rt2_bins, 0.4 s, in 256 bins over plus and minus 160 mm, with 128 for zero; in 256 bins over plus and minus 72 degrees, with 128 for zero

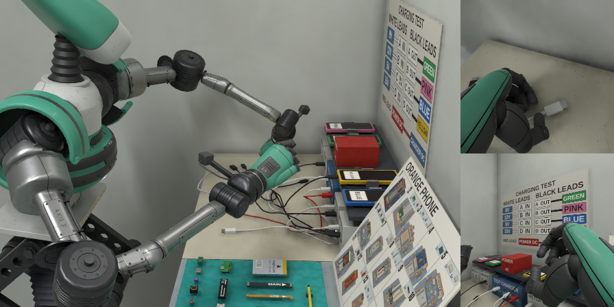R 517 23 225, 22 89 -40, 68 16 72, 7, tips 17 31 106, 18 63 107, 6 43 74, -10 40 66, -21 39 60. L 529 518 9, 31 23 -92, 74 -66 8, 6, tips 18 -32 106, 18 -62 108, 6 -43 74, -10 -40 66, -21 -39 59. Base. Camera 504 -1185 714, -8 93 -36, 100 8 -2

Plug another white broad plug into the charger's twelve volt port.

0 128 128 128 128 128 128 238 128 128 128 128 128 128 128 128 128 128 128 128 128 128 128 128 129 118 128 128 127 239 128 128 128 128 128 128 128 128 128 128 128 128 128 128 128 128 128 128
